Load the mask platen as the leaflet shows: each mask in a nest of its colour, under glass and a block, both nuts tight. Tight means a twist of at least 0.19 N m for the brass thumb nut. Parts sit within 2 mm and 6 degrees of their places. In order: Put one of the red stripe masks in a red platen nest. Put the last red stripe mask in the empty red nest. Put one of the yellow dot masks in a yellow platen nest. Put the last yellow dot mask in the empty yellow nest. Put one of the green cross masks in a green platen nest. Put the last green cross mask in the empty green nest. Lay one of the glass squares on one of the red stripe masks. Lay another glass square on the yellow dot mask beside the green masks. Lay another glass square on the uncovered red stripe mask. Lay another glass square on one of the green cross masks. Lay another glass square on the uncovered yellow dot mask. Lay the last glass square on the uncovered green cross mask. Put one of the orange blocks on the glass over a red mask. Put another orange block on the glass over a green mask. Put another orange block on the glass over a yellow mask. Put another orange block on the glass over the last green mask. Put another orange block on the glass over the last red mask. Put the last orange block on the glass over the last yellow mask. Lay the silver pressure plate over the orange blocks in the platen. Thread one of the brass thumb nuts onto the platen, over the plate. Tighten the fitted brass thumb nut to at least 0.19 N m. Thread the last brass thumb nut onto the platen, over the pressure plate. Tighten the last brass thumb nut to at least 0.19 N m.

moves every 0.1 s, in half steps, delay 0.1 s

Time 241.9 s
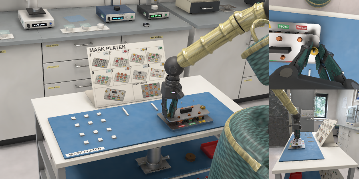C527 R552727632499600500400499490020e640591605

R498500498500608498500
R498500500500608500500
R498500500500610500500e430470437
R498500500500608500500
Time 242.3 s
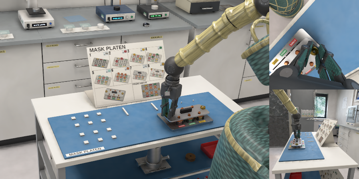C527 R552728632500600500425500566020e627583592

R500500500500608500500
R498500500500608498500e430486439
R498500500500608498500
R500500500500598500500
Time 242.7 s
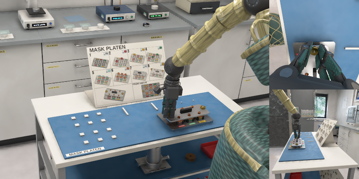C527 R552728632500600500498500600020e612579579

R500500500500580500500
R500500500500554498500e464502468
R498500500500524498500
hold
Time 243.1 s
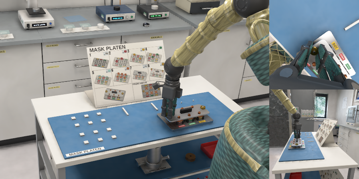C527 R552728632500600500548500588020e601579569

hold
R500500500500498500510
hold
hold
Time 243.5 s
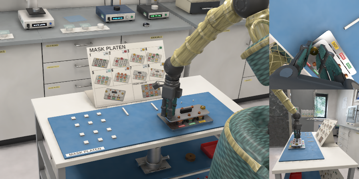C527 R552728632500600500548500588029e601579569

hold
R500498498500496500500
R500498498500474500500
R500500500502446500500
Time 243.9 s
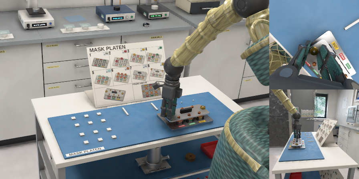C527 R552727632500600500545500589030e601579569

R500502500502420500500e549500545
R500500500500404500500
R500498500500396500500
R500500500500396500500e568514560
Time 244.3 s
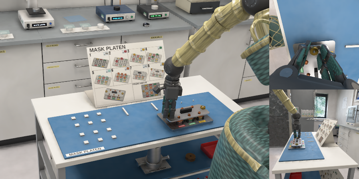C527 R552727632500600500484500599030e611579577

R498500498500396500500
R500500500500396500500e568522562
R500500500500394500500
R500500500502394500500e566532560
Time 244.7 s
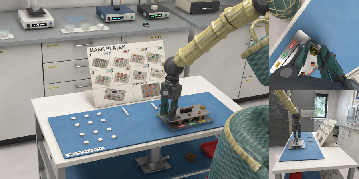C527 R552728632500600500418500557030e625583590

R500500500502396500500
R500500498500396500500e560540558
R498500498500396498500
R500500500500396500500e554546553
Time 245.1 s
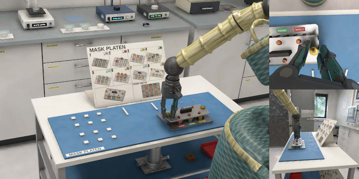C527 R552727632500600500402500482030e638590603

R500500500500396500500e556550552
R500500500500394500500
R500500500502396500500e543550543
R500500498502398500500
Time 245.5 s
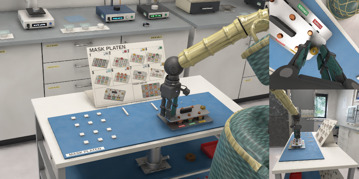C527 R552727632500600500445500417030e649600614

R500500498500412500500
R500500500500432500500e522532523
R498500500500462500500
hold
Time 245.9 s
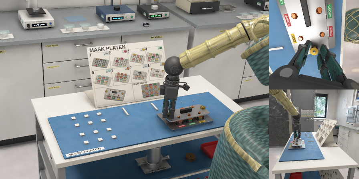C527 R552727632500600500502500400030e657610621

hold
R500500498500502500481
hold
hold
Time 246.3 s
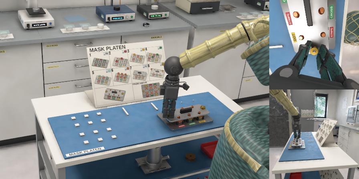C527 R552727632500600500502500400021e657609621

hold
R500500500500504500500
R500500498500522500500
R500500498500546500500e485480487
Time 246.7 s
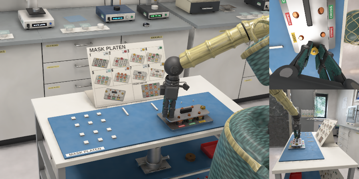C527 R552727632500600500499500400020e656609621

R500500498500570500500
R500500498500588500500e470462470
R500500498498594500500
R500500498498594500500
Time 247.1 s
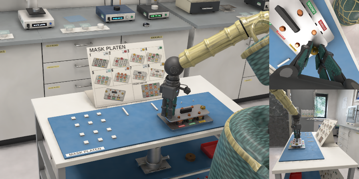C527 R552727632500600500446500416020e652603616

R500500498498594500500e457458461
R500500498500594498500
R500500498500594498500e453462457
R498500498500592500500
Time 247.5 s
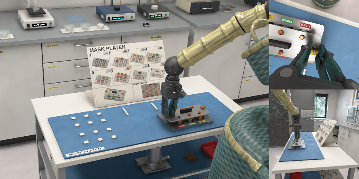C527 R552727632500600500404500471020e643594607

R500500498498592500500
R498500498498592500500
R498500498500582498500e449472453
R498500498500570498500
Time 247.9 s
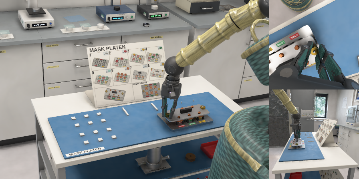C527 R552728632499600500408500539020e633586597

R498500500500556500500
R498500500500546500500
R498500500500542500500e474490478
R498500500500542500500
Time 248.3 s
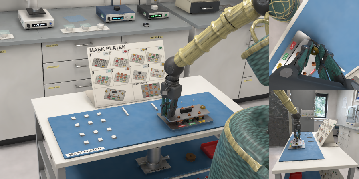C527 R552728632500600500431500572020e625583590

R498500500500542500500
R498500500500542500500
R498500500500542500500e474494478
R498500500500542500500
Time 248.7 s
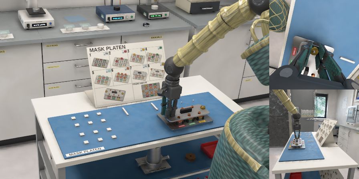C527 R552728632500600500457500590020e619581585

R498500500500542500500
R498500500500542500500
R498500500500532500500
R498500500500520500500e489498491
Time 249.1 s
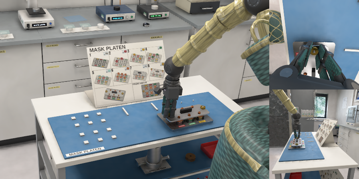C527 R552728632500600500485500599021e613580580

R500500500500516500500
R500500500500496500500
hold
hold
